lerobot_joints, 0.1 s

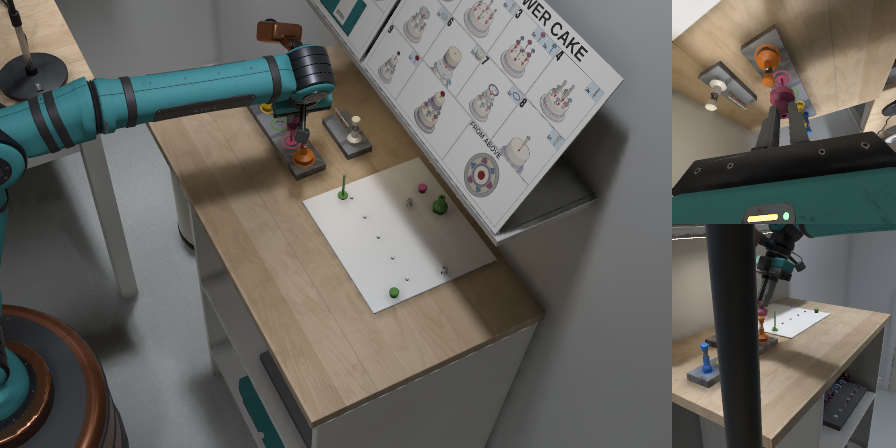R joints 7 13 83 26 81 -86, 808 3 144, 11 42 -90, -97 25 0, 13. Camera 226 -1099 1415, 33 52 -79, 87 -48 4
{"j1.pos": 7.2, "j2.pos": 12.6, "j3.pos": 83.3, "j4.pos": 26.0, "j5.pos": 81.1, "j6.pos": -86.3, "grip.pos": 12}

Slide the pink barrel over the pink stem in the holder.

{"j1.pos": 4.4, "j2.pos": 15.1, "j3.pos": 80.7, "j4.pos": 26.5, "j5.pos": 84.2, "j6.pos": -91.8, "grip.pos": 0}
